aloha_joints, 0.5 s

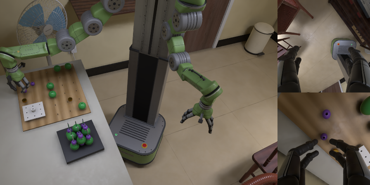R joints 49 41 7 41 146 108 3, 452 -620 886, 0 0 -100, -7 100 0, 29, tips 19 -22 147, 18 23 147, -18 23 146, -18 -23 147. L joints 40 -38 79 71 58 -146 108, 334 410 987, 0 0 -100, 0 -100 0, 126, tips 18 74 147, 18 -74 147, -18 -74 147, -18 74 147. Torso joints 810. Base. Camera 1144 317 1993, -65 -19 -74, -37 93 8
[0.702, -0.664, 1.375, 1.240, 1.018, -2.544, 1.887, 1.00, 0.018, 0.074, 0.147, 0.018, -0.074, 0.147, -0.018, -0.074, 0.147, -0.018, 0.074, 0.147, 0.851, 0.710, 0.116, 0.724, 2.542, 1.883, 0.049, 0.23, 0.019, -0.022, 0.147, 0.018, 0.023, 0.147, -0.018, 0.023, 0.146, -0.018, -0.023, 0.147, 0.810, 0.000, 0.000, 0.000]

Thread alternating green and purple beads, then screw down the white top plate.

[0.702, -0.664, 1.375, 1.240, 1.018, -2.544, 1.886, 1.00, 0.018, 0.074, 0.147, 0.018, -0.074, 0.147, -0.018, -0.074, 0.147, -0.018, 0.074, 0.147, 0.850, 0.794, 0.000, 0.614, 2.634, 1.686, 0.141, 0.17, 0.019, -0.017, 0.147, 0.018, 0.018, 0.147, -0.018, 0.018, 0.146, -0.018, -0.018, 0.147, 0.810, 0.000, 0.000, 0.000]
